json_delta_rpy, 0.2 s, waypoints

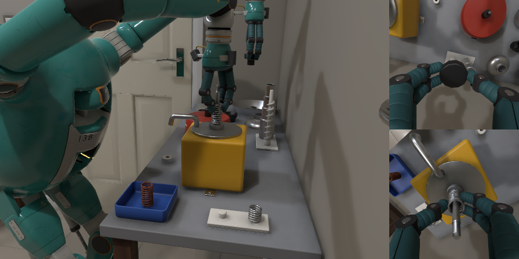R 515 -23 194, 0 -1 -100, 38 92 -1, 17, tips 0 -16 145, 12 18 146, -12 18 146. L 555 239 303, 0 0 -100, -32 95 0, 34, tips 0 26 145, 12 -25 146, -12 -25 146. Camera 690 -731 368, -29 91 -31, 95 31 1

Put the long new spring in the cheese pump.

{"right": {"position": {"x": 0.0, "y": 0.0, "z": 2.0}, "grip": 0.14, "thumb": {"thumb_x": 0.0, "thumb_y": -1.0, "thumb_z": 0.0}, "index": {"index_x": 0.0, "index_y": 2.0, "index_z": 0.0}, "middle": {"middle_x": 0.0, "middle_y": 2.0, "middle_z": 0.0}}, "left": {"position": {"x": -0.1, "y": -0.1, "z": 0.1}, "grip": 0.15, "thumb": {"thumb_x": 0.0, "thumb_y": -23.1, "thumb_z": -8.1}, "index": {"index_x": 0.0, "index_y": 17.6, "index_z": -5.4}, "middle": {"middle_x": 0.0, "middle_y": 18.9, "middle_z": -6.0}}}
